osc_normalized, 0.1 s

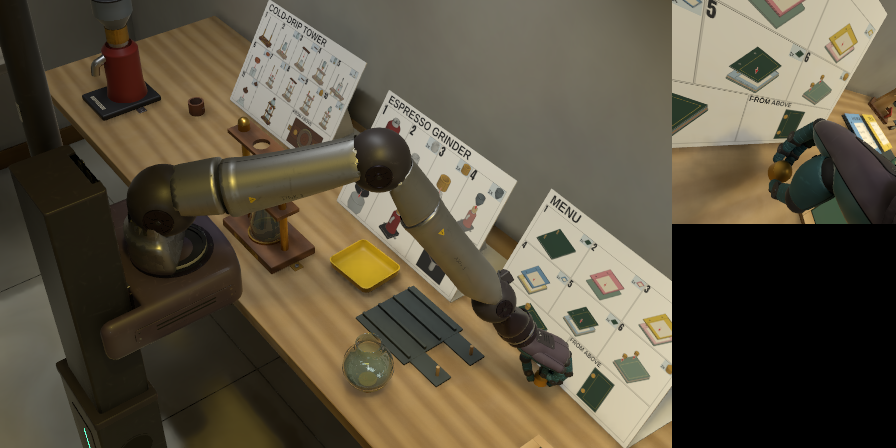R 581 -410 73, 0 -1 -100, 75 -66 0, 19, tips 15 28 124, 24 61 125, 6 62 125, -10 41 58, -21 40 53. Base. Camera -359 -1049 1377, 44 61 -65, 81 -59 0

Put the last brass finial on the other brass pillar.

[-0.027, 0.120, 0.081, 0.000, -0.003, 0.105, 0.92, 0.000, 0.008, -0.006, -0.001, -0.006, -0.006, 0.000, 0.000, 0.000, -0.006, 0.004, -0.003, 0.000, 0.000, 0.000, 0.000, 0.000, 0.000]
